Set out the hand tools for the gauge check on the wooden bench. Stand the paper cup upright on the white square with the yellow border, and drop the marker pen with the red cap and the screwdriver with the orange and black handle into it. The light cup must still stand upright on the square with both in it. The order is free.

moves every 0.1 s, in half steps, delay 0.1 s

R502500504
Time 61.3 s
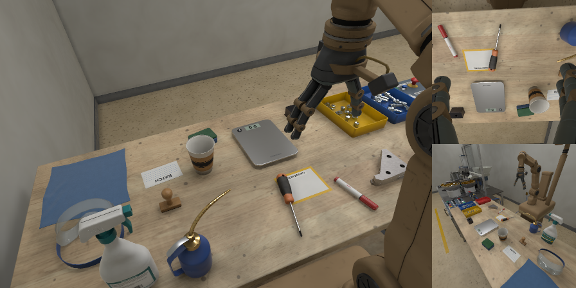C541 R537566336500600500405500468106t500437622i510562623m490562623e546534290

R503508505t500505500i500495500m500495500
R503520510499500498500
R502538517498502496500
R502560526500502496500t500504500i500496500m500496500
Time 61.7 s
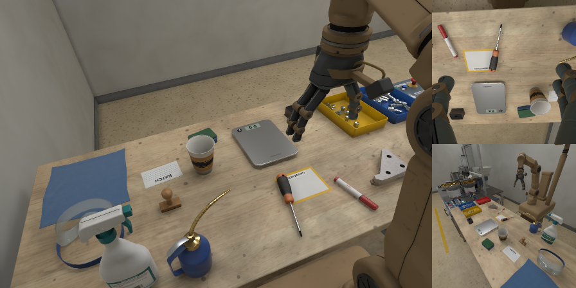C541 R537569337501600500405501468102t500441623i510558624m490558624e546534290

R503578532500502496500t500502501i500498501m500498501
R505590536500504496500t500508502i500494501m500494501
R504598538503506496500t500501500i500501500m500501500
R505600540504506498500t500505501i500496501m500496501
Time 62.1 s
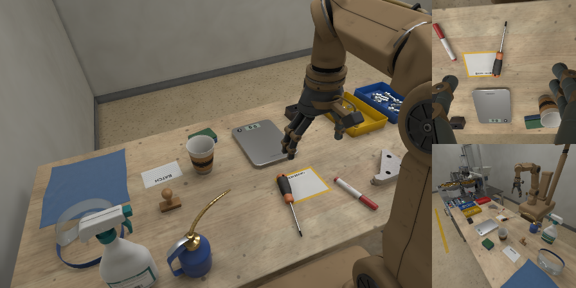C541 R538587344505600499405504470093t500446624i510554624m490554624e545535292

R505600540505506502500t500498498i500501499m500501499
R505600540508508503500t500502500i500498500m500498500
R506598537508510503500t500509501i500493501m500493501
R506598537506512503500t500498499i500502499m500502499
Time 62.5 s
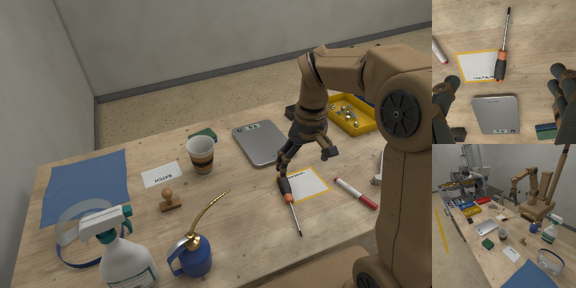C541 R538609352504600502403505476091t500447623i510553624m490553624e544537300

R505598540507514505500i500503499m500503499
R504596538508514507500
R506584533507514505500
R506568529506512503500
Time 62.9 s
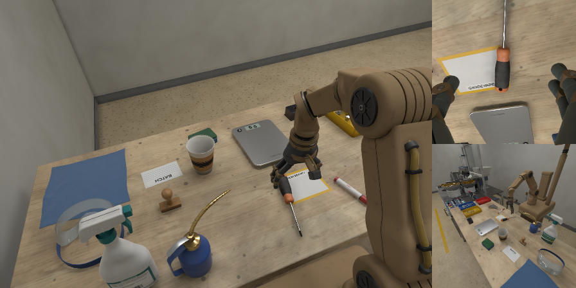C541 R539631360501600505401501486094t500445622i510554624m490554624e544543312

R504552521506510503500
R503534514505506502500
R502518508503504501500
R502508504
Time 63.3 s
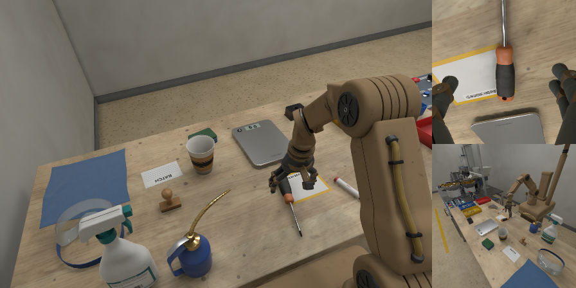C541 R539641364500600508400500493095t500445622i510554623m490554623e544549319

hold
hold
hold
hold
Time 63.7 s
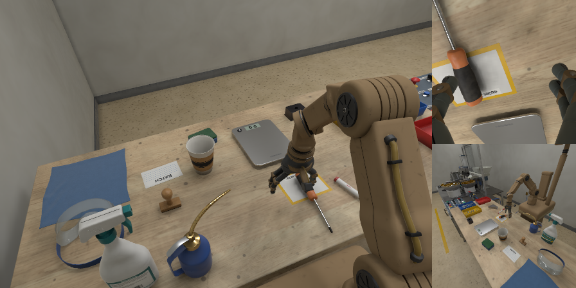C541 R539641364499600508400500493095t500445622i510554623m490554623e544550320

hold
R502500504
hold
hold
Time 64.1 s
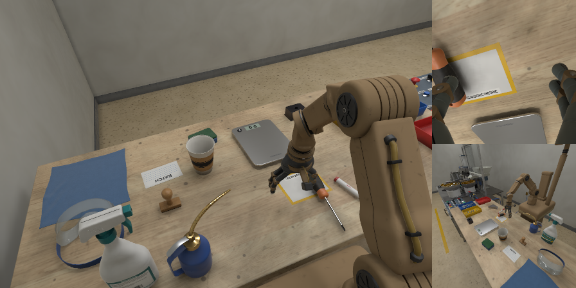C541 R539641364499600508400500493095t500445622i510554623m490554623e544550320

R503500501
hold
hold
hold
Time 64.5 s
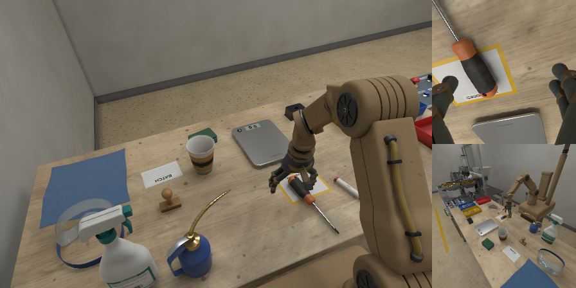C541 R539641364499600508400500493095t500445622i510554623m490554623e544550320

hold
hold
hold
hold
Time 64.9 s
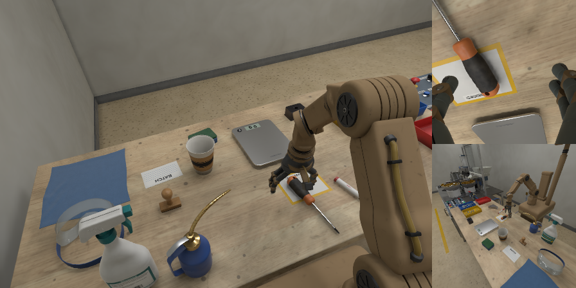C541 R539641364499600508400500493095t500445622i510554623m490554623e544550320

R509502500500496500500t500503500i500499500m500499500
R518504500500490500500t500509500i500493500m500493500
R527506500500484500500t500513500i500489500m500489500
R535510498500480500500i500489500m500489500
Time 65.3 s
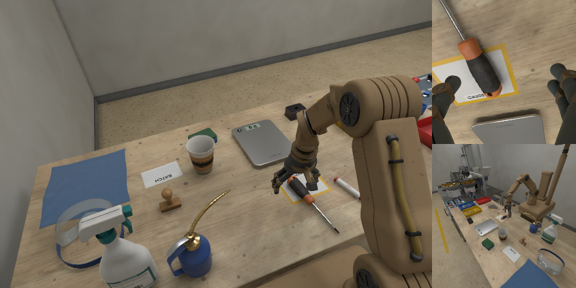C541 R542642364499600508401500488087t500450622i510551623m490551623e545550320

R546514497500476500500i500489500m500489500
R548520498500472500500t500504500i500489500m500489500
R539532498500472500500t500504500i500489500m500489500
R526538498502476499500t500505500i500495500m500495500
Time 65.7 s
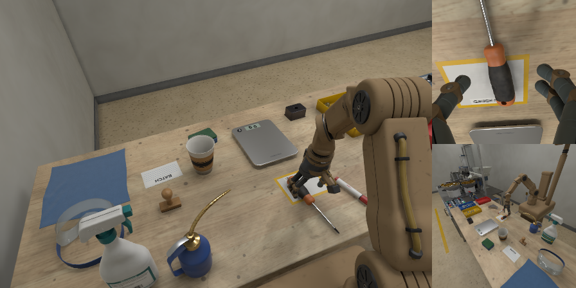C541 R551646364497600508405499469065t500458622i510538623m490538623e550551321

R513538500501486497500t500507500i500495500m500495500
R504532500499494498500t500504500i500499500m500499500
R501526502t500501500i500495499m500495499
R501518502t500501500i500498500m500498500
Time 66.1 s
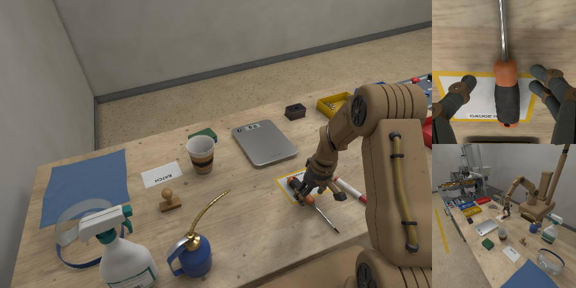C541 R553654363496600508408500460054t500464622i510533623m490533623e552555325

R501512502t500503500i500498500m500498500
R500510500t500510499i500494499m500494499
Rt500503500i500501500m500500501
Rt500501500i500501500m500501500
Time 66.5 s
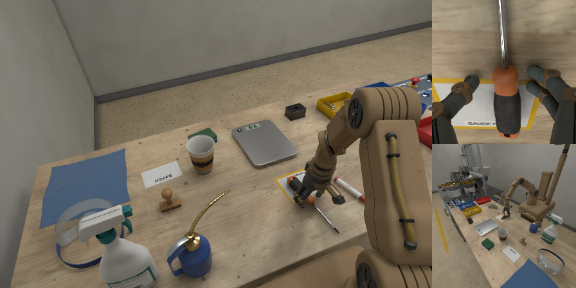C541 R553656363497600508408500460045t500469622i510528623m490528623e552557327

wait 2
Rt500503500i500497500m500497500
Rt500505500i500495500m500495500
hold
Rt500505500i500495500m500495500
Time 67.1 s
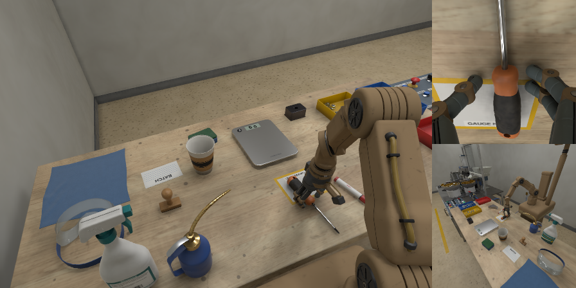C541 R553656363497600508408500460042t500472622i510528623m490528623e552557327

Rt500505500i500495500m500495500
Rt500505500i500495500m500495500
Rt500505500i500495500m500495500
Rt500505500i500495500m500495500
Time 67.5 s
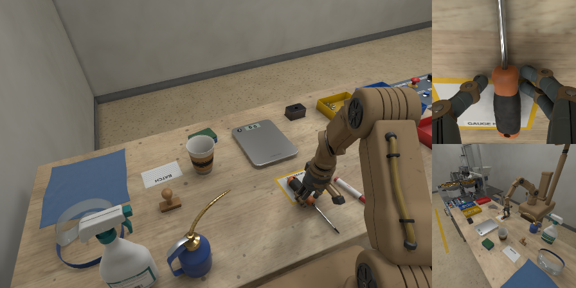C541 R553656363497600508408500460031t500477622i510522623m490522623e552557327

Rt500505500i500495500m500495500
Rt500505500i500495500m500495500
Rt500500501i500499500m500497500
Rt500505498i500496498m500495498
Rt500512496i500491497m500491497
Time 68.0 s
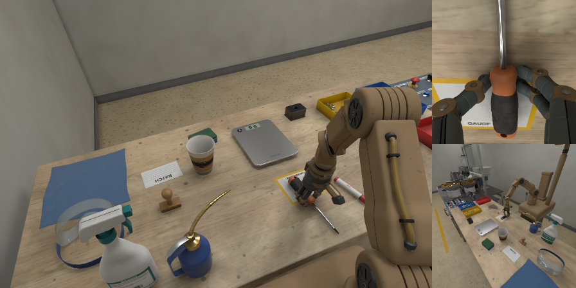C541 R553656363497600508408500460023t500481623i510519624m490519624e552557327

Rt500517493i500488496m500488496
R503498501
R501486502i500487496m500487496
R499472503499502503500
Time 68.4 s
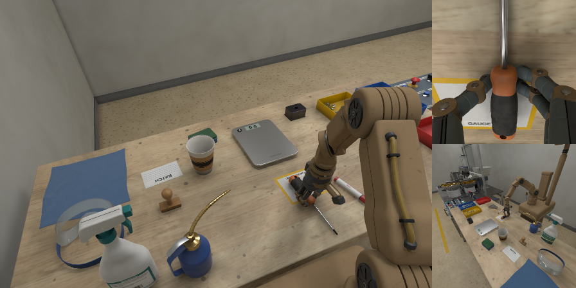C541 R553656363497600508408500460020t500483622i510518623m490517623e552557327

R497462504495510507500
R496456505489516513500
R490456507484520517500
R486456512483522520500
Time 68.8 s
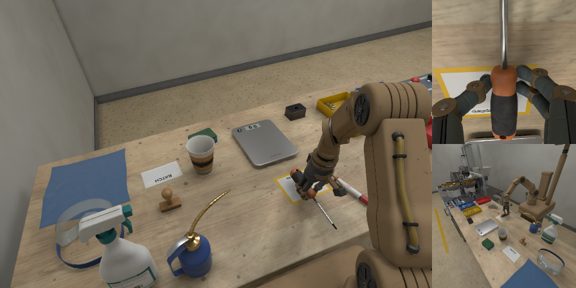C541 R553648364492600504406494467020t500483622i510518623m490517623e553554324

R482460514484524522500
R478462514484526522500
R474464516482526523500
R471468517482524523500
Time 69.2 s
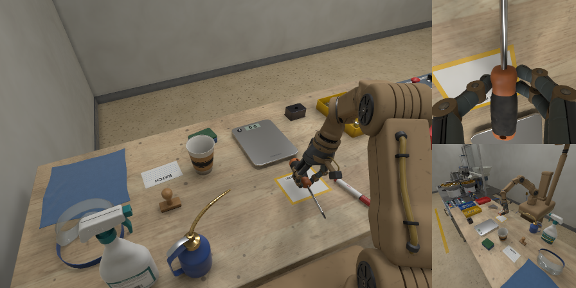C541 R548639366477597495404476486020t500483622i510518623m490517623e555555325

R470472520481524521500
R469474518481524521500
R467476519484526522500
R465478520484526522500
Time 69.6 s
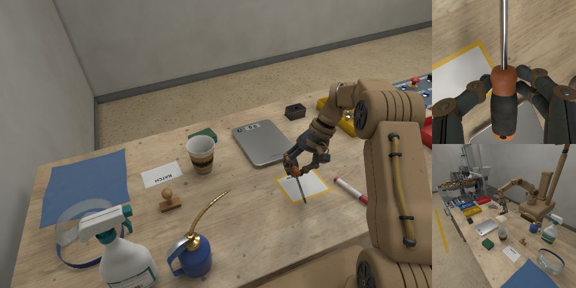C541 R541632370460591487408461508020t500483622i510518623m490517623e556560328

R465478520484524522500
R464480521484524522500
R464482521482526523500
R465482520482526523500
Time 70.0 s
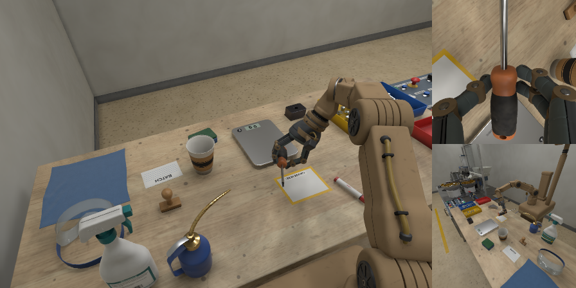C541 R532627374444582486419450531020t500483622i510518623m490517623e556566331

R465480520484524522500
R464480521484524522500
R463480519484526522500
R464480518484526522500
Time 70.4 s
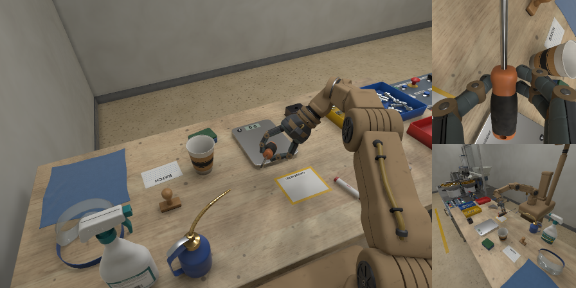C541 R524623378429570488436444552020t500483622i510518623m490517623e556572334

R464482518482526523500
R464482521482526523500
R464480521484524522500
R463480519484524522500
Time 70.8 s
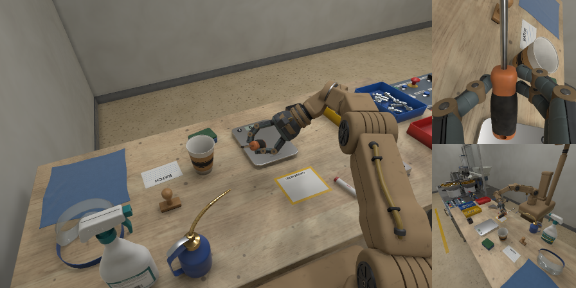C541 R515618383417556494457443570020t500483622i510518623m490517623e555574335

R464480518484526522500
R464480518484526522500
R463482519484526522500
R463482519483526520500
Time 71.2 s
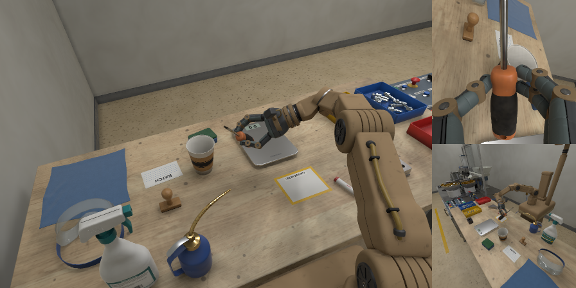C541 R506613387409542505480448583020t500483622i510518623m490517623e553572334

R463480519483526520500
R463482519484526522500
R463484519482524523500
R463484519482524523500
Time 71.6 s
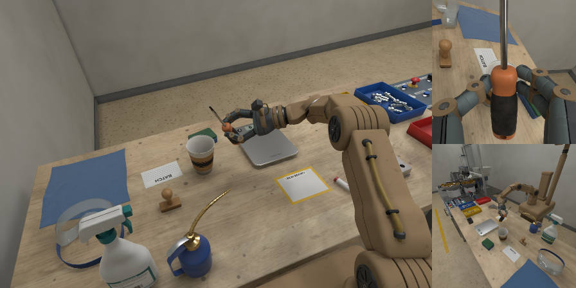C541 R497609391406529518505458591020t500483622i510518623m490517623e549569333

R461486520484526522500
R461488520483526520500
R462488522483526520500
R462492522484526522500
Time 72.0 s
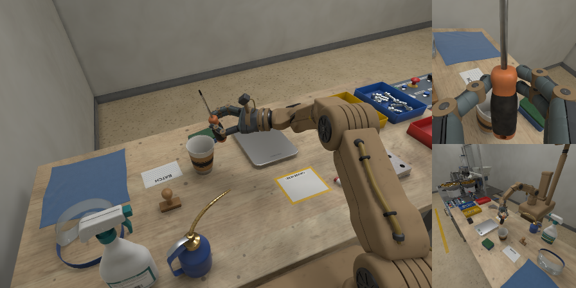C541 R488606396407517533528474592020t500483622i510518623m490517623e544568333

R462494522486524521500
R464498521485522519500
R471502517488520515500
R478502514490516512500
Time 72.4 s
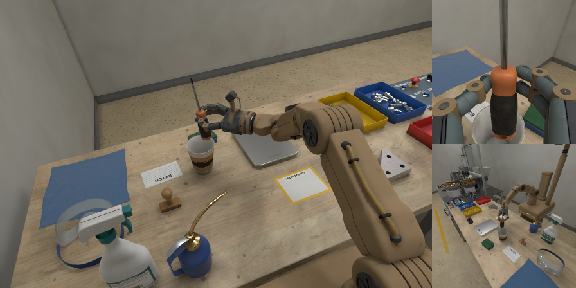C541 R480605401412508548547490588020t500483622i510518623m490517623e538568332

R485502510493510508500
R490502507495508507500
R496502505
hold
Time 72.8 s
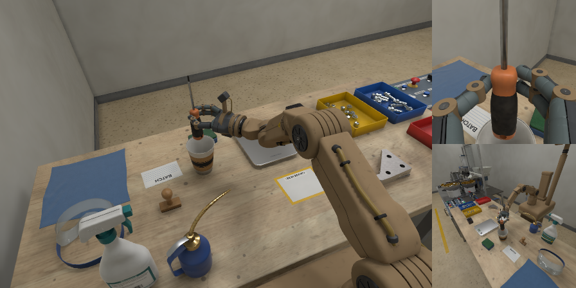C541 R476605404417505555555499583020t500483622i510518623m490517623e534570332

hold
R503498501
R503500501
R503508501503500501500
R503516501505500502500
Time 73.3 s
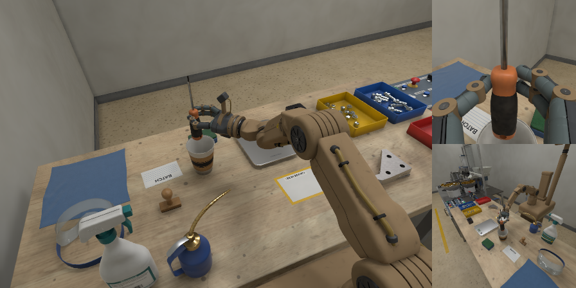C541 R475606404417505556556500583020t500483622i510518623m490517623e534570332

R503530501507500501500
R502542499507500501500
R502550499
R503552501
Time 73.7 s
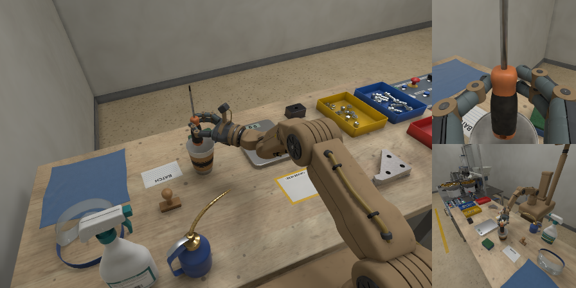C541 R475613404417501556556496583020t500483622i510518623m490517623e533576334

R504548500
R504542498
R502532499
R503522501
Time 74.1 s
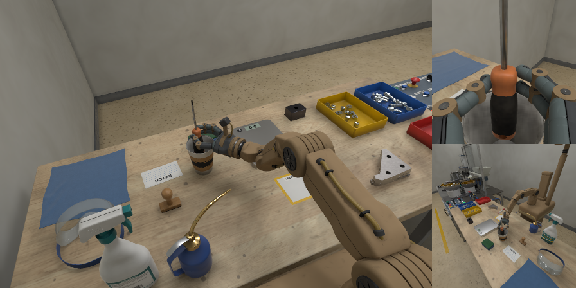C541 R475624404417501556556496583020t500483622i510518623m490517623e533585335

R503514501
R503510501
hold
hold
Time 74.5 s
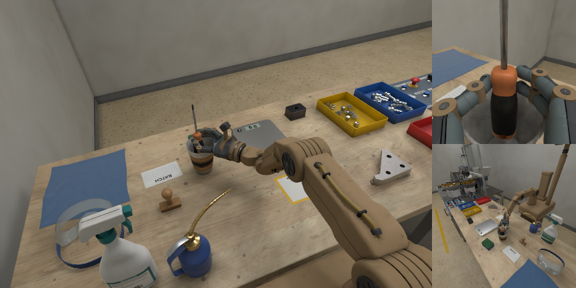C541 R475627404417501556556496583020t500483622i510518623m490517623e533588336

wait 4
R504498498
hold
hold
hold
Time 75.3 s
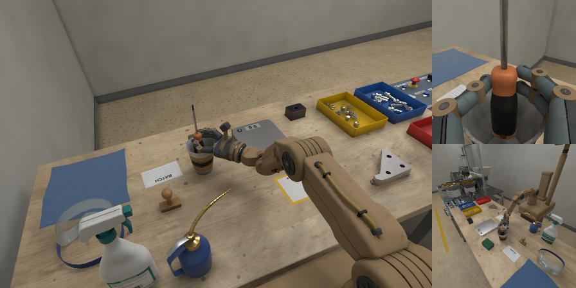C541 R475627403417502556556496583020t500483622i510518623m490517623e533588336

Rt500507498i500493498m500493498
R503500501t500501500i500499500m500499500
Rt500499500i500501500m500501500
Rt500499500i500502500m500502500
Rt500498500i500502500m500502500
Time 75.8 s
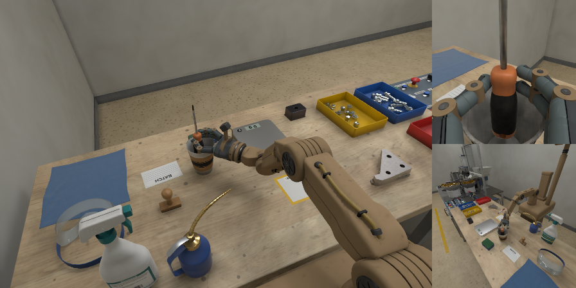C541 R475627403417502556556496583023t500481622i510519623m490518624e533588336

Rt500498500i500503500m500503500
Rt500491500i500508500m500509500
Rt500486500i500513500m500513500
Rt500482500i500517500m500517500
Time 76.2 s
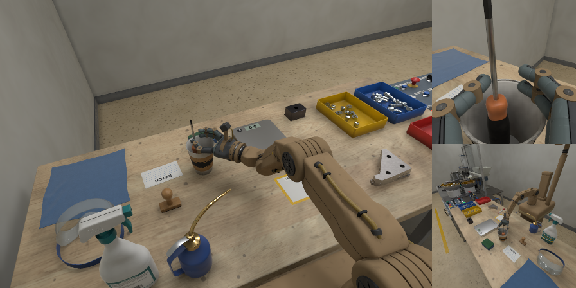C541 R475627403417502556556496583030t500478622i510522623m490522624e533588336

Rt500481500i500519500m500518500
Rt500481500i500520500m500519500
Rt500483500i500520499m500519499
Rt500482499i500519499m500519499
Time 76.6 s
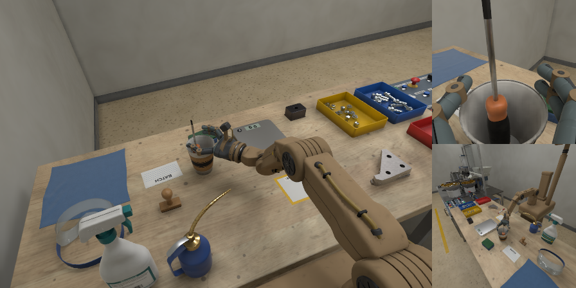C541 R475627403417502556556496583071t500457623i510543624m490542624e533588336

Rt500487500i500513500
Ri500508500m500509499
Rt500495500m500504500
hold
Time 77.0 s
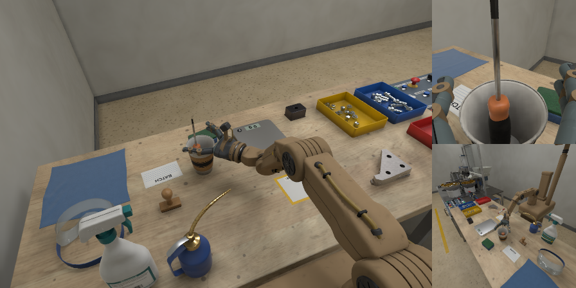C541 R475627403417502556556496583106t500439623i510562623m490561623e533588336

hold
hold
hold
R506504499498500496500
R509512495494498492500
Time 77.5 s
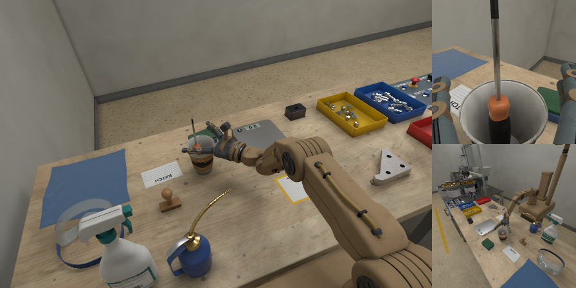C541 R476627403417502556556496583106t500436622i510563623m490563623e533588336

R512520494488496486500
R514530493485496481500
R511536494483496480500
R505540497482494478500
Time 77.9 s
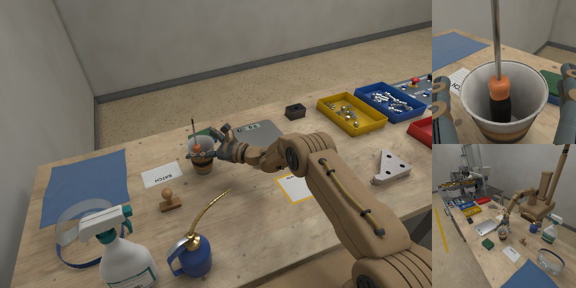C541 R478632402417517553553497585106t500436622i510563623m490563623e534585336

R499538503483494480500
R497530506486496482500
R496520505491498487500
R497512504494500492500
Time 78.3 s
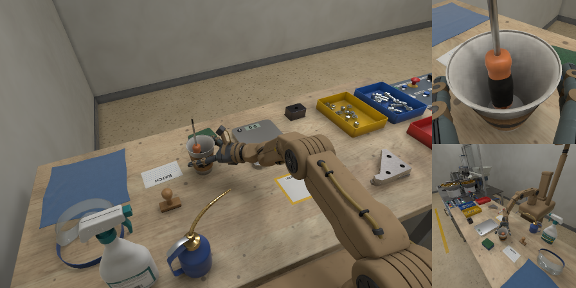C541 R477640402418534547550499587106t500436622i510563623m490563623e534587336

R499504503495500496500
hold
hold
R503500501
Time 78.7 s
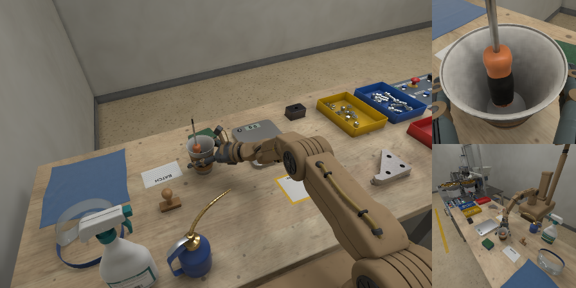C541 R477642402419538546549500587106t500436622i510563623m490563623e533588336

Rt500503500i500497500m500497500
Rt500509500i500491500m500492500
Rt500511500i500489500m500489500
Rt500510499i500490499m500489499
Rt500508499i500490499m500490499
Rt500507500i500490500m500489500
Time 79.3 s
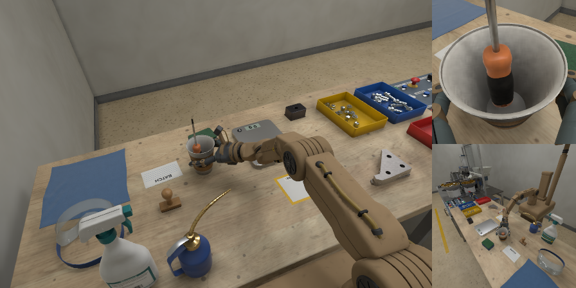C541 R477642402419538546549500587090t500447623i510552624m490551624e533588336

Rt500506500i500489500m500489500
Rt500506500i500495500m500495500
Rt500501500i500501500m500495500
Rt500499501i500498500m500499500
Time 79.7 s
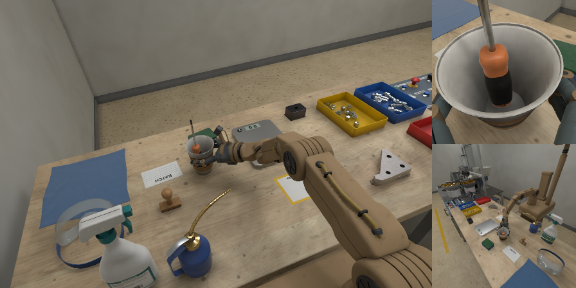C541 R477642403419538546549500587075t500453622i510543623m490541623e533588336

R502498499m500498500
R503488501t500503500i500494500m500496500
R506476499t500505500
R515464494500502500500m500496500
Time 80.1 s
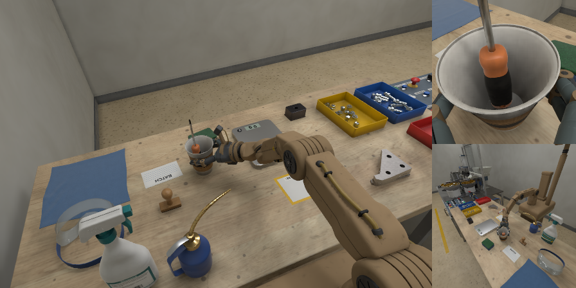C541 R477641402419538546549500587076t500451623i510542623m490540623e533587336

R526456493m500496500
R545462488500504500500
R562476481500506500500t500505500i500495500m500495500
R572488478500506500500i500496500
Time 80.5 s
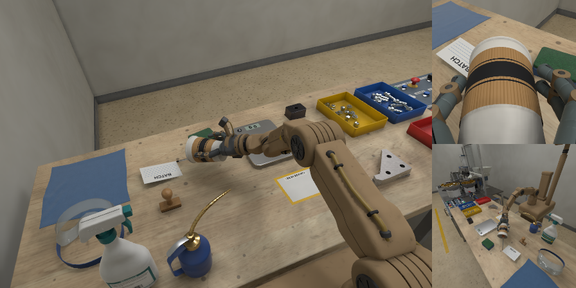C541 R482633401421538548551500586069t500455623i510539623m490538623e536576334

R574498478500506500500t500503500
R572502478500506500500t500504500i500501500m500502500
R545500488t500502500
Rt500503500
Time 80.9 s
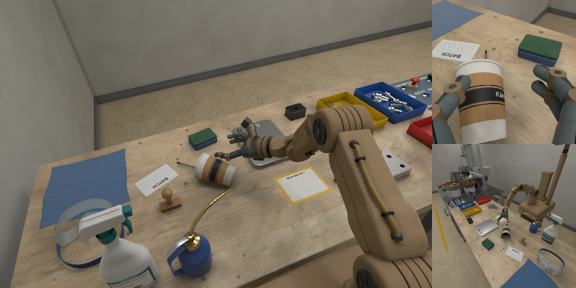C541 R498631396423537552556499583063t500459623i510536623m490535623e544568333

hold
R501500502t500500499i500502500m500502500
R500500500497498499500t500493500i500508500m500508500
R499500498495494496500t500487500i500513500m500513500
